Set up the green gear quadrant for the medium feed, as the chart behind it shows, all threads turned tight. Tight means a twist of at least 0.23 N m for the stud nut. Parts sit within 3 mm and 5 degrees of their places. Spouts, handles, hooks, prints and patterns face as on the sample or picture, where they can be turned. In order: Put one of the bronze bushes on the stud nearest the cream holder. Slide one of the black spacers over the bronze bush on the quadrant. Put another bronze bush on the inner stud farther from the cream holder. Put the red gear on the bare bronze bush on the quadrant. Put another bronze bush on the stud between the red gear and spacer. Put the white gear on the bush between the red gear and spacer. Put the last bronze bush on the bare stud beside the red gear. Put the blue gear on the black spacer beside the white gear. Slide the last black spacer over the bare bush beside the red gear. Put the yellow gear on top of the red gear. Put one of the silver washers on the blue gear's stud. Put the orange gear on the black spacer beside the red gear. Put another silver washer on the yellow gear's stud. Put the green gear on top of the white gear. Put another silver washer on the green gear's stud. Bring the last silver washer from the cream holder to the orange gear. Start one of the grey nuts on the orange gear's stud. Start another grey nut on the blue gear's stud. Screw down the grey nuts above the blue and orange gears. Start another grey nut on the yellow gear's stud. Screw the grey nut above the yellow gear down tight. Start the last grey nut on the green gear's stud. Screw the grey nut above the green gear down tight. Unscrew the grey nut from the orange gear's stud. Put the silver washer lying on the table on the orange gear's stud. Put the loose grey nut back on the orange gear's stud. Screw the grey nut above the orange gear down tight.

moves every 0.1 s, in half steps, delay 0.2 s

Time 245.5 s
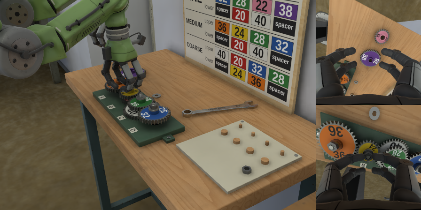C528 R474600467500600500569500428014t519485631i518515631m482514631r482486630e430548405 L458590538500600500565500576055t518535635i518464635m482465635r482535635e397547496

R493498511500596500500t500516490i500478484m500480485r500520485
R493498516502612499500t500516490i500477484m500481486r500519486
R497498518502620499500t500516490i500476485m500484490r500516490
R501498518500622500500t500515491i500477486m500486492r500514492
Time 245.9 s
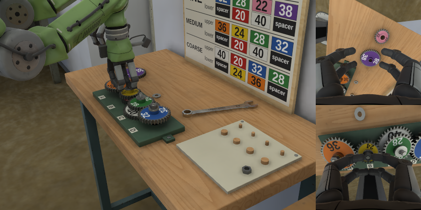C528 R473601469500600499520499402012t519486630i518514630m482506626r482494626e430550406 L458590538500600500565500576055t518535635i518464635m482465635r482535635e397547496

R505498516500622500500t500514492i500479487m500488493r500512493
R508498514500622500500t499512493i500480489m500489494r500510494
R512498512502622499500t499511493i500483490m500491495r500508495
R514498508502622499500t499509494i500484491m500493496r500507496
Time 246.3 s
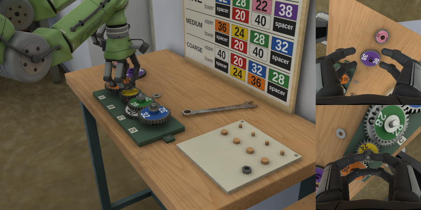C528 R474600473500600500439500421011t519486631i518514631m482506627r482495627e433553410 L458590538500600500565500576055t518535635i518464635m482465635r482535635e397547496

R516500504500622500500t500508495i500486492m500494497r500505497
R517500501500622500500i500487493m500495498r500504498
R518500499500622500500t501507496m500496498
R517498494500622500500i500488494r500504498
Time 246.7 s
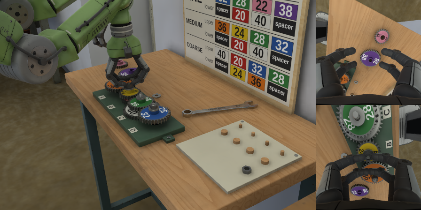C528 R477600474500600500400500495012t518486631i518514631m482506627r482494627e435555412 L458590538500600500565500576055t518535635i518464635m482465635r482535635e397547496

R515498491500622500500
R513500487499622498500r500503498
R510500485499622498500m500497498
R506498483500622500500
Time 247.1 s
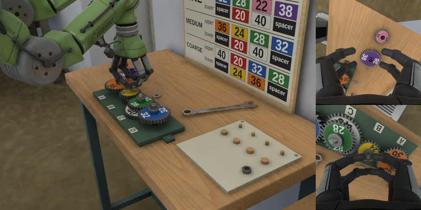C528 R481600473500600500431500573012t519486631i518514631m482506628r482494627e436556413 L458590538500600500565500576055t518535635i518464635m482465635r482535635e397547496

R502498480500622500500
R499498479500620500500
R495500480500622500500
R491500482500622500500
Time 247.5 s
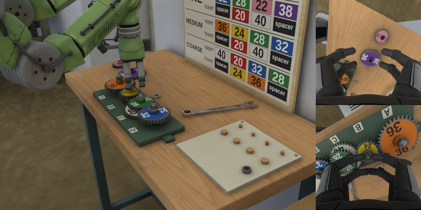C528 R482600470500600500510500599012t519486631i518514631m482506628r482494627e435558411 L458590538500600500565500576055t518535635i518464635m482465635r482535635e397547496

R488500484500622500500
R486500488500618500500
R485500490500602500500
R487500494500580500500
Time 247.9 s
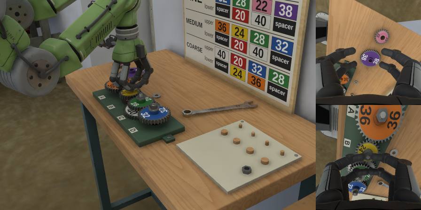C528 R480600466500600500582499557012t519486631i518514631m482506628r482494627e433560408 L458590538500600500565500576055t518535635i518464635m482465635r482535635e397547496

R492500495500546500500
hold
hold
R499498498
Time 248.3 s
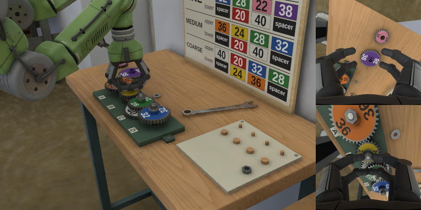C528 R478601466501600500599499513012t519486631i518514631m482506628r482494627e432561407 L458590538500600500565500576055t518535635i518464635m482465635r482535635e397547496

hold
hold
R499500498501496502500t500505497i500491495r500503499
R501500497501492502500t500502499i500497498m500499499r500501499
R503498498500476500500t500499500i500501500m500501500r500499500
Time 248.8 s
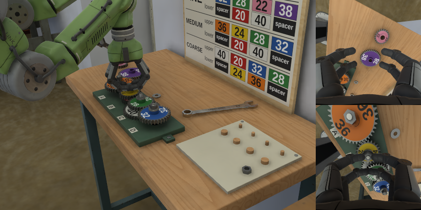C528 R478601466500600500599500514012t519486631i518514631m482506628r482494627e433561408 L458590538500600500565500576055t518535635i518464635m482465635r482535635e397547496

R504498500500456500500t500499500m500501500
R509498504500422500500t500498500i500502500m500502500r500498500
R513500506500394500500t500498500i500502500m500503500r500497500
R512500512500378500500t500495500i500505500m500507501r500493501
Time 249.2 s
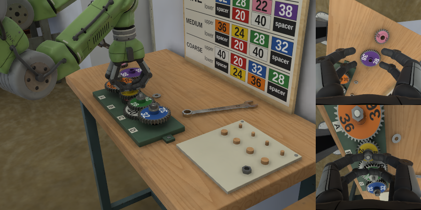C528 R479601466500600500590500544016t519484631i518516631m482508628r482493627e433560408 L458590538500600500565500576055t518535635i518464635m482465635r482535635e397547496

R510498513502374499500i500504499m500508502r500492502
R506498517502374499500t500498499m500507502r500492502
R501498518500374500500t500501500i500499500m500505502r500495502
R497498518500374500500r500497502
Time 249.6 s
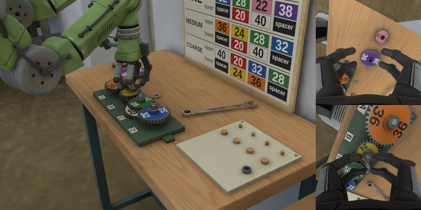C528 R482601469500600500524500597024t519480631i518520631m482515629r482485629e435559411 L458590538500600500565500576055t518535635i518464635m482465635r482535635e397547496

R493498516500374500500m500502501r500498501
R489500513500374500500i500499500
R487500513502374499500
R485498509502374499500
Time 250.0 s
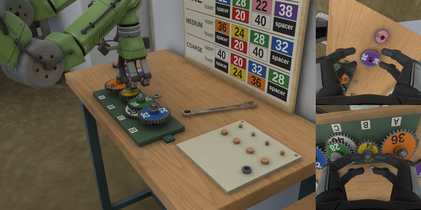C528 R481601473500600500439500580021t519481631i518519631m482518630r482482630e436556413 L458590538500600500565500576055t518535635i518464635m482465635r482535635e397547496

R481498504500374500500
R479498501500374500500
R477500497500374500500
R480498493500374500500
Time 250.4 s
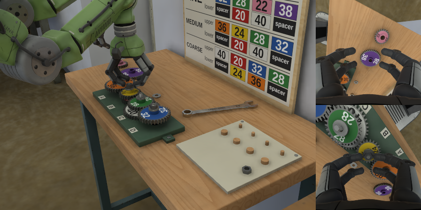C528 R477601474500600500400500503021t519481631i518519631m482518631r482482630e435555412 L458590538500600500565500576055t518535635i518464635m482465635r482535635e397547496

R484498489500374500500
R485498486500374500500
R488500484500374500500
R491500482500374500500
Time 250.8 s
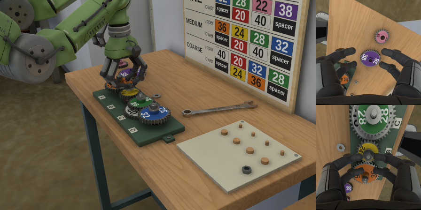C528 R474600473500600500435500424021t519481631i518519631m482518631r482482630e432553410 L458590538500600500565500576055t518535635i518464635m482465635r482535635e397547496

R495500480500374500500
R499500479500374500500
R504498479500376500500
R506498483500390500500
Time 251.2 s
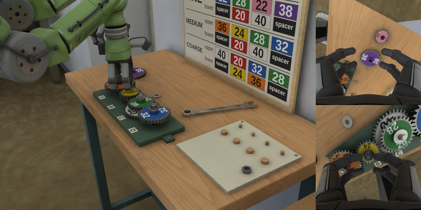C528 R473601469500600500519500402021t519481631i518519631m482518631r482482630e430551406 L458590538500600500565500576055t518535635i518464635m482465635r482535635e397547496

R506500487500410500500
R505500492500446500500
hold
hold
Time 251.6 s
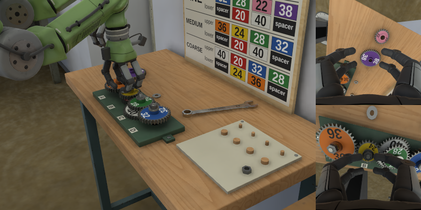C528 R474601467500600500573500432021t519481631i518519631m482518631r482482630e430548405 L458590538500600500565500576055t518535635i518464635m482465635r482535635e397547496

hold
R499498498500504500500t500506499i500494499m500495500r500505500
R497498499500508500500
R497498499500516500500i500495500m500495500
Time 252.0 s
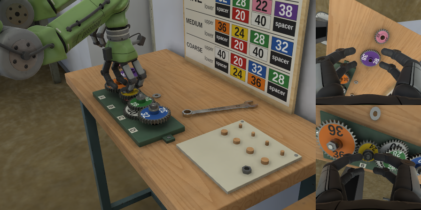C528 R474601467500600500573500432020t519482631i518518631m482518631r482482630e430548405 L458590538500600500565500576055t518535635i518464635m482465635r482535635e397547496

R496500500500528500500t500498500i500501500m500495500r500505500
R493500504500550500500t500501498i500495497m500496498r500504498
R493500509500572500500t499508494i500486491m500487492r500513492
R494498513502596499500t499515491i500477485m500480486r500519486
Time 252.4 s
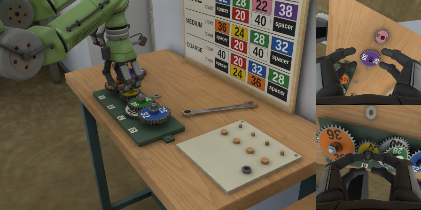C528 R474601467500600500558500418015t519484630i518515631m482511630r482488630e430549405 L458590538500600500565500576055t518535635i518464635m482465635r482535635e397547496

R496498516502612499500t500516491i500476484m500481486r500519487
R497498518500620500500t501517491i500475484m500484490r500516490
R501498518500622500500t501516491i500476484m500485490r500515491
R507498515500622500500t500514492i500477486m500486492r500513493
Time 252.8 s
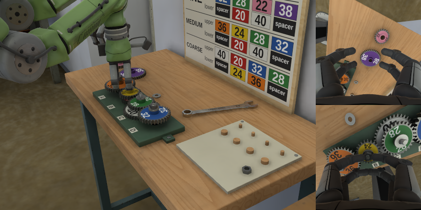C528 R473601471500600500487500401012t519486630i518514630m482505626r482494626e431552407 L458590538500600500565500576055t518535635i518464635m482465635r482535635e397547496

R511498514500622500500t499512493i500480488m500488493r500511494
R513498511500622500500t499511493i500482489m500491494r500509495
R516500507502622499500t499509494i500484490m500493495r500507496
R516500504502622499500t500508495i500485491m500494496r500506497
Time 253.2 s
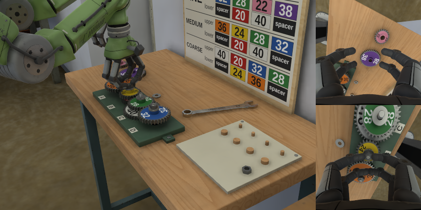C528 R475600474500600500416500445011t519486631i518514631m482505627r482494627e433553411 L458590538500600500565500576055t518535635i518464635m482465635r482535635e397547496

R517500501500622500500t500507496i500486493m500496498r500504498
R517500497500622500500t500506496i500487493
R516500492500622500500i500488494m500497498r500503499
R514500489500620500500t500506497
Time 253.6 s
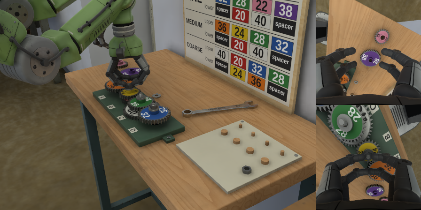C528 R479600474500600500404500528012t518486630i518514631m482506628r482494627e435555413 L458590538500600500565500576055t518535635i518464635m482465635r482535635e397547496

R512500486500620500500i500489494
R510500482500622500500
R508500481500622500500
R502498480500622500500
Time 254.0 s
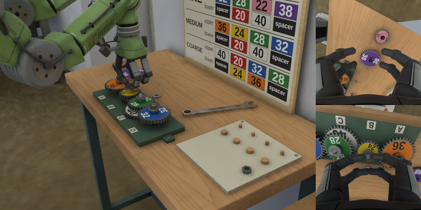C528 R481601472500600500458500591012t518486630i518514631m482506628r482494627e436557412 L458590538500600500565500576055t518535635i518464635m482465635r482535635e397547496

R499498479500622500500
R495500480500622500500
R491500482500622500500
R486500485500622500500
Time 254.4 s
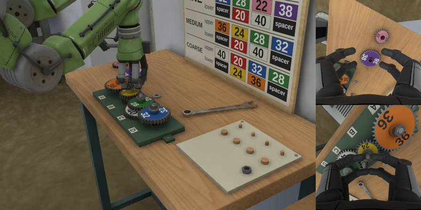C528 R481600468500600500542500591012t518486631i518514631m482506628r482494627e435559410 L458590538500600500565500576055t518535635i518464635m482465635r482535635e397547496

R485500486500618500500
R485500490500602500500
R487500494500578500500
R491498496500544500500
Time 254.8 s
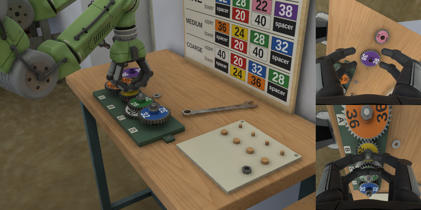C528 R479601466500600500595500532012t518486631i518514631m482506628r482494627e433561408 L458590538500600500565500576055t518535635i518464635m482465635r482535635e397547496

R496498498500518500500
Ri499489494r500503499
Rt500506497i499489494m500497498
R499500498500498500500t500504498i499491496m500498499r500502499
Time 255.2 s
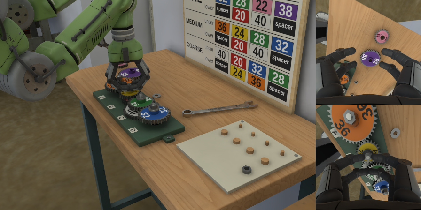C528 R478600466500600500599500512012t518486631i518514631m482506628r482494627e432561407 L458590538500600500565500576055t518535635i518464635m482465635r482535635e397547496

R499500498500496500500t500501499i500497498m500499499r500501499
R499500498500490500500t500499500i500501500m500501500r500499500
R502500499500476500500t500499500m500501500r500499500
R505498501500456500500t500498500i500502500m500502500r500498500
R509498504500424500500t500497500i500502500m500502500r500497500
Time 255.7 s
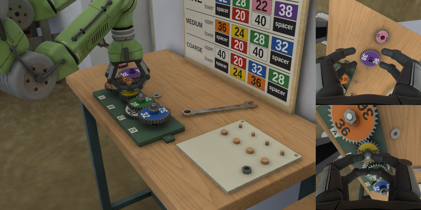C528 R478601466500600500599500517014t518485631i518515631m482507628r482493628e433561408 L458590538500600500565500576055t518535635i518464635m482465635r482535635e397547496

R513498506500394500500t500494500i500505499m500507500r500493500
R513500511500378500500t500497500m500509502r500492502
R511500514500374500500t500499500i500503499m500508502r500492502
R505498516500374500500i500499500m500505502r500495502
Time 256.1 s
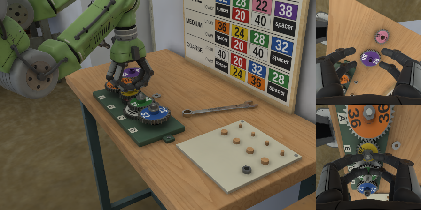C528 R480601467500600500572500569022t518480631i518518631m482511628r482489628e434560409 L458590538500600500565500576055t518535635i518464635m482465635r482535635e397547496

R500498516502376499500t500501500m500503501
R499498517502376499500t500501500r500498501
R494498517500374500500
R490498515500374500500
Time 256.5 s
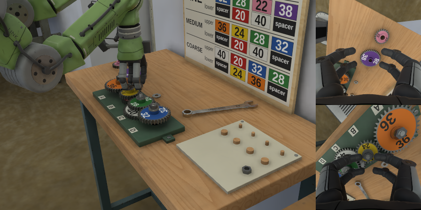C528 R482601470500600500493500600022t518481631i518519631m482518630r482483630e436558412 L458590538500600500565500576055t518535635i518464635m482465635r482535635e397547496

R486500511500376500500
R485498509500376500500
R483498506500376500500
R480498502500374500500
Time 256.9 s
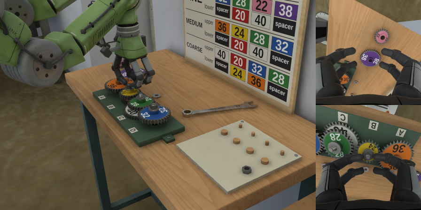C528 R480601474500600500418500557021t518481631i518518631m482518630r482482630e436556413 L458590538500600500565500576055t518535635i518464635m482465635r482535635e397547496

R478500499502374499500
R480500493500376500500
R481500488500376500500
R485498486500374500500
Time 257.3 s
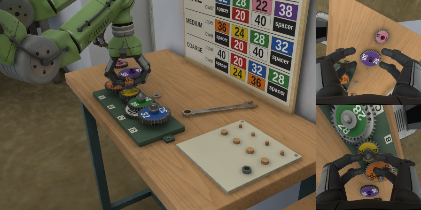C528 R476601474500600500404500473021t518481631i518518631m482518630r482482630e434554411 L458590538500600500565500576055t518535635i518464635m482465635r482535635e397547496

R488498484500374500500
R491500482500374500500
R495500480500376500500
R498500478500376500500
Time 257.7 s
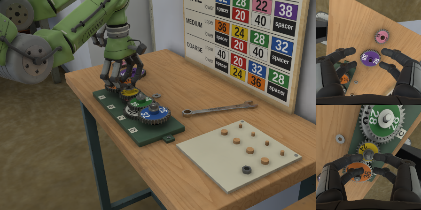C528 R473601472500600500460500408021t518481631i518518631m482518630r482482630e431552408 L458590538500600500565500576055t518535635i518464635m482465635r482535635e397547496

R502498480500378500500
R504498484500390500500
R506498487500410500500
R504500491500446500500
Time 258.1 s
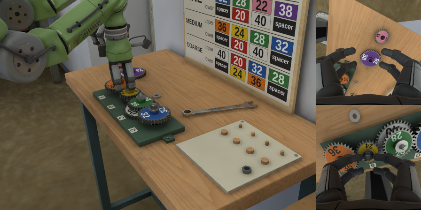C528 R473600468500600500544500410021t518481631i518518631m482518630r482482630e430550405 L458590538500600500565500576055t518535635i518464635m482465635r482535635e397547496

hold
hold
hold
Rt500505500i500495500m500495500r500505500
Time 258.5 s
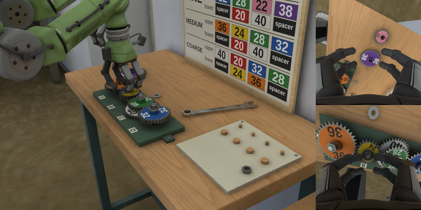C528 R474601467500600500570500429021t518481631i518518631m482518630r482482630e430549405 L458590538500600500565500576055t518535635i518464635m482465635r482535635e397547496

R499498498500502500500
R497498499500504500500t500505500i500495500
R498498501500506500500t500499499i500499499m500495500r500505500
R498500501500510500500t500502498i500495497m500496498r500504498
R498500501500518500500t500508494i500485491m500487492r500513492
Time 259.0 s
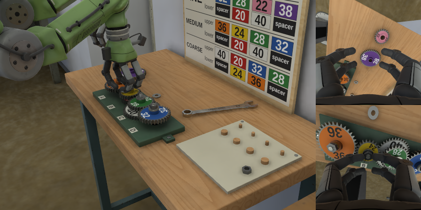C528 R474600467500600500569500428014t518485631i518515631m482514630r482486630e430549405 L458590538500600500565500576055t518535635i518464635m482465635r482535635e397547496

R495500503500538500500t500514491i500477485m500481486r500519486
R492498507500562500500t500515491i500476484m500481487r500519487
R493498511500590500500t500516491i500475484m500484490r500516490
R493498516500612500500t500515491i500476485m500485491r500515491
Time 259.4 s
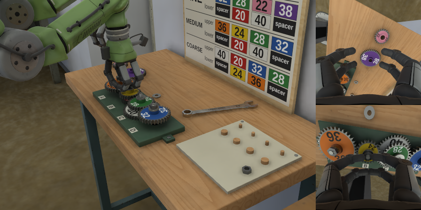C528 R474601468500600500553500415011t518486629i518514630m482506626r482494626e430550405 L458590538500600500565500576055t518535635i518464635m482465635r482535635e397547496

R497500518500624500500t500514492i500478486m500488493r500512493
R501500518500626500500t501512493i500480488m500490495r500510494
R505500516500626500500t501510494i500482490m500492496r500508496
R509500515500626500500t500509495i500484491m500494497r500507497
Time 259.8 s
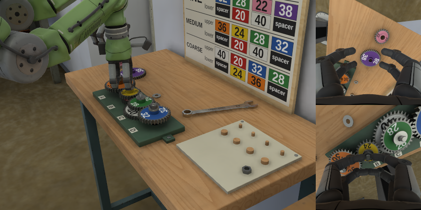C528 R473600471500600500478500403011t518487630i518514631m482505626r482494627e432552408 L458590538500600500565500576055t518535635i518464635m482465635r482535635e397547496

R514500512500628500500t500508495i500485492m500495498r500505497
R517500509500628500500t500507496i500487493m500496498r500504498
R516500504500628500500t500506496m500497498
R519500500500626500500i500488494m500498499r500503499
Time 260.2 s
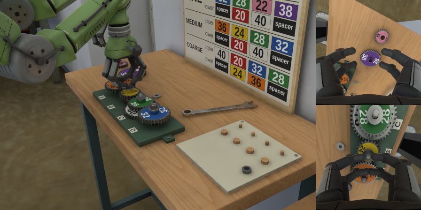C528 R475600474500600500410500456011t519487630i518514631m482505627r482494627e434554412 L458590538500600500565500576055t518535635i518464635m482465635r482535635e397547496

R519500496500626500500t500506497i500489494
R516500492499626498500m500498499
R515500486499626498500
R511500484500624500500r500502498
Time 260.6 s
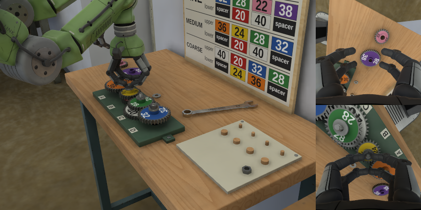C528 R479600474500600500410500543011t519486630i518513631m482506627r482494628e436556413 L458590538500600500565500576055t518535635i518464635m482465635r482535635e397547496

R507500484500606500500
R503500486500582500500
R502500492500548500500
hold
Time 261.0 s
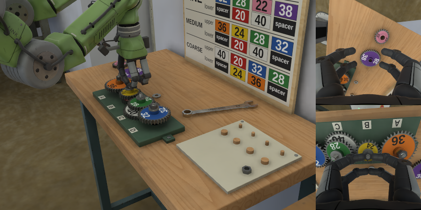C528 R482600471500600500468500595011t519486631i518513631m482506627r482493627e436558412 L458590538500600500565500576055t518535635i518464635m482465635r482535635e397547496

hold
hold
R500500496502518499500t500510494i500483490m500491495r500509495
R500500493502536499500t500516489i500475482m500484488r500516488
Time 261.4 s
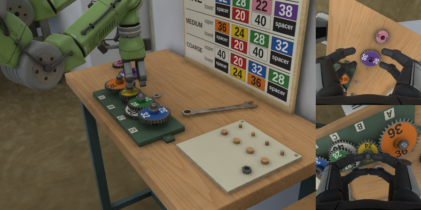C528 R482600471500600500482500598011t519486631i518513631m482506627r482493627e436558412 L458590538500600500565500576055t518535635i518464635m482465635r482535635e397547496

R499500491500552500500t500517488i500474480m500483487r500518487
R498500489500562500500t499519488i500472480m500481487r500519487
R497500488500568500500
R496500489500568500500
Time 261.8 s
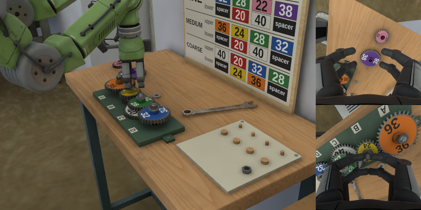C528 R482600470500600500509500600011t519486630i518513631m482506627r482494627e436559411 L458590538500600500565500576055t518535635i518464635m482465635r482535635e397547496

R496500489500568500500m500481486
R496502489500568500500
R494502490500562500500
R495502491499556498500
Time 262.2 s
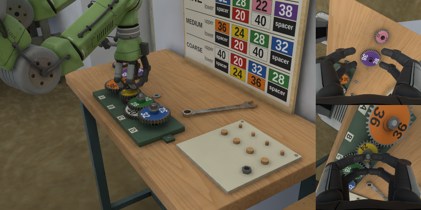C528 R481600468500600501554500584011t517487631i518514632m482506628r482494628e435560410 L458590538500600500565500576055t518535635i518464635m482465635r482535635e397547496

R496502493497546499500
R496502493498538501500
R497502495500530500500
R497502495500522500500
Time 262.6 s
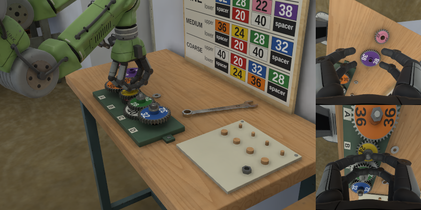C528 R480600467500600500580500560012t517486631i518514632m482506628r482494628e434560409 L458590538500600500565500576055t518535635i518464635m482465635r482535635e397547496

R499502494499512498500
R500502496
hold
R500504496500502500500
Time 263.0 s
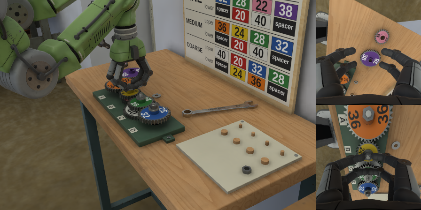C528 R479600467500600500587500550012t517486632i518514632m482506628r482494628e434560409 L458590538500600500565500576055t518535635i518464635m482465635r482535635e397547496

Rt502519486i500471477
hold
R499500498500500500500
hold
